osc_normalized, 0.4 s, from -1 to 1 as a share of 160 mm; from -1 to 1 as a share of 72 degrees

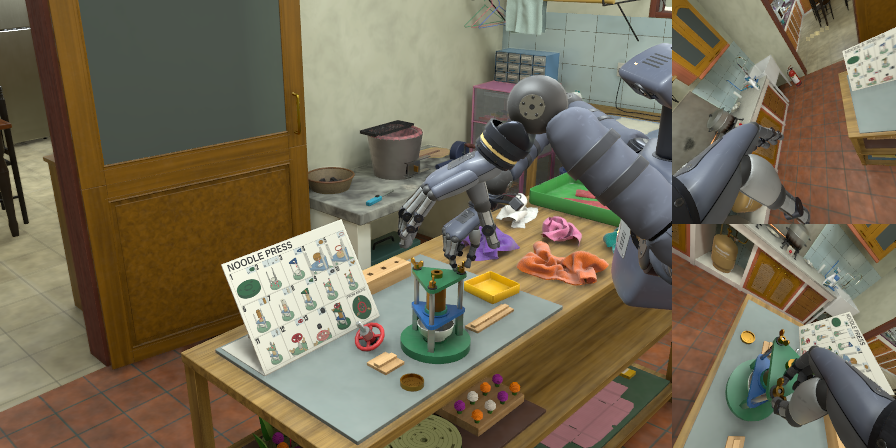R 455 -191 226, 0 -1 -100, 77 64 -1, 9, tips 15 30 124, 15 65 125, 6 43 74, -10 40 66, -21 39 60. L 415 475 579, 0 0 -100, -100 0 0, 96, tips 15 12 123, 21 -106 124, 4 -106 125, -13 -107 122, -28 -104 102. Base. Camera 317 1412 978, 25 -89 -37, -97 -26 -3

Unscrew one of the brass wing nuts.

[0.010, -0.003, 0.000, -0.003, 0.000, 0.335, 0.83, -0.002, -0.002, 0.007, 0.000, 0.000, 0.000, 0.000, 0.000, 0.000, 0.000, 0.000, 0.000, 0.000, 0.000, 0.000, 0.000, 0.000, 0.000, 0.000, 0.000, 0.000, -1.00, 0.000, 0.000, 0.000, 0.000, 0.000, 0.000, 0.000, 0.000, 0.000, 0.000, 0.000, 0.000, 0.000, 0.000, 0.000, 0.000, 0.000, 0.000]
